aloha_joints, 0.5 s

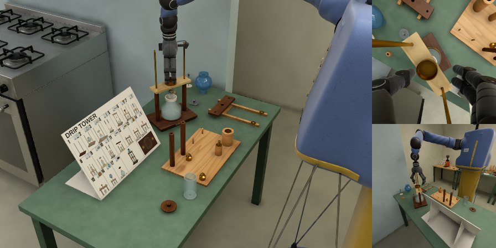R joints 105 34 -119 90 -71 13 27, 843 -257 264, -2 -1 -100, -46 89 0, 80, tips 0 -52 176, 15 50 178, -15 51 178. Torso joints 747. Base. Camera 12 1191 1136, 38 -73 -57, -89 -46 0
[1.835, 0.599, -2.075, 1.571, -1.236, 0.222, 0.475, 0.53, 0.000, -0.052, 0.176, 0.015, 0.050, 0.178, -0.015, 0.051, 0.178, 0.747, 0.000, 0.000, 0.000]

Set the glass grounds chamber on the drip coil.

[1.835, 0.568, -2.023, 1.786, -1.243, 0.165, 0.715, 0.53, 0.000, -0.052, 0.176, 0.015, 0.051, 0.178, -0.015, 0.051, 0.178, 0.746, 0.000, 0.000, 0.000]
